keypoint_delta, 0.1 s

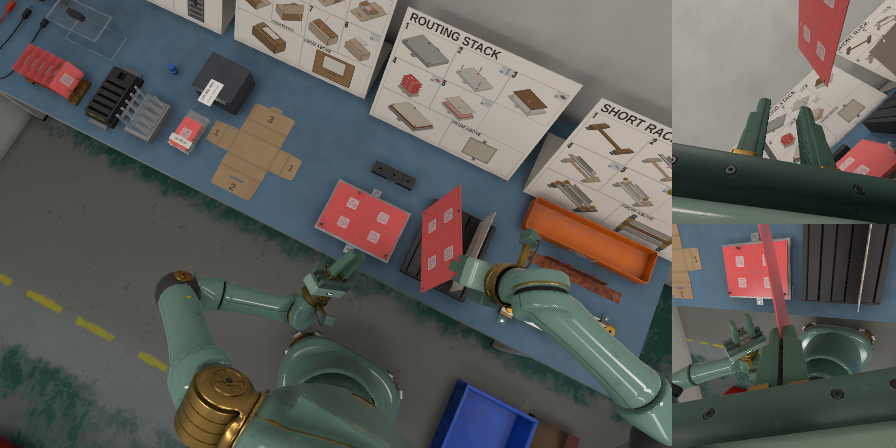R 233 797 82, -28 91 29, 91 36 -23, 1. L 48 963 122, 65 -48 59, 62 79 -5, 28. Base. Camera 1101, 0 98 20, 100 0 0

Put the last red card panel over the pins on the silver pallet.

R489503516472492483463492487 L504494504499471481490479484 B500500500
